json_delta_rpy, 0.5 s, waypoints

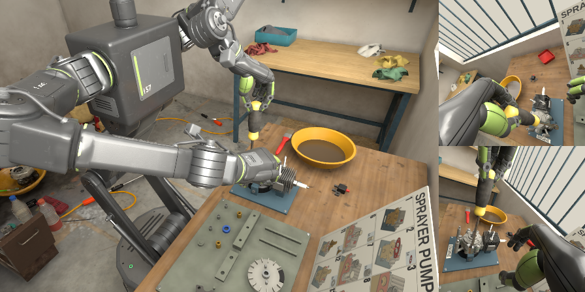R 483 -132 1020, -7 38 -92, 55 79 29, 46, tips 15 16 124, 24 77 125, 6 77 125, -10 40 66, -21 39 59. L 427 -18 1137, 0 6 -100, -77 -63 -4, 11, tips 16 -33 124, 21 -56 123, 2 -63 130, -13 -53 121, -28 -54 109. Base. Camera 651 -596 1476, -40 70 -60, 87 48 -2

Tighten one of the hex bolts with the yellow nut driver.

{"right": {"position": {"x": 2.5, "y": -4.7, "z": -2.5}, "rotation": {"roll": -2.1, "pitch": -4.8, "yaw": 1.2}, "thumb": {"thumb_x": 0.1, "thumb_y": 0.4, "thumb_z": 0.0}, "index": {"index_x": 0.2, "index_y": -0.2, "index_z": 0.0}, "middle": {"middle_x": 0.7, "middle_y": -0.5, "middle_z": 0.1}, "ring": {"ring_x": -0.1, "ring_y": 0.0, "ring_z": -0.2}, "little": {"little_x": 0.3, "little_y": 0.2, "little_z": -0.4}}, "left": {"position": {"x": 0.2, "y": 0.3, "z": 0.6}, "grip": 0.00, "thumb": {"thumb_x": -2.3, "thumb_y": -24.8, "thumb_z": -10.0}, "index": {"index_x": -1.0, "index_y": 3.0, "index_z": -1.0}, "middle": {"middle_x": 3.6, "middle_y": 30.6, "middle_z": -17.5}, "ring": {"ring_x": 0.0, "ring_y": 0.1, "ring_z": 0.0}, "little": {"little_x": 0.1, "little_y": 0.0, "little_z": 0.0}}}
